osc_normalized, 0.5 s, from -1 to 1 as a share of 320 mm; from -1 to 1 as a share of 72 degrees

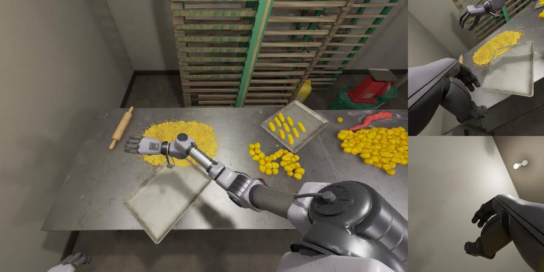R 687 -134 404, 86 33 -39, 14 58 80, 41, tips 15 19 124, 23 75 125, 5 75 125, -13 75 122, -34 75 110. L 462 250 366, 4 -10 -99, -65 76 -10, 40, tips 15 -19 124, 23 -75 125, 5 -75 125, -13 -75 122, -34 -75 110. Base. Head -51 56. Camera 205 -55 1052, 35 -43 -83, -78 -63 0

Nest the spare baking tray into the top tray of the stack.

[-0.153, -0.228, -0.090, -0.272, 0.195, 0.323, 0.15, 0.000, 0.000, 0.000, 0.000, 0.000, 0.000, 0.000, 0.000, 0.000, 0.000, 0.000, 0.000, 0.000, 0.000, 0.000, 0.158, -0.225, 0.048, -0.023, -0.020, -0.258, 0.16, 0.000, 0.000, 0.000, 0.000, 0.000, 0.000, 0.000, 0.000, 0.000, 0.000, 0.000, 0.000, 0.000, 0.000, 0.000, 0.000, 0.000, 0.000, 0.000, 0.000]
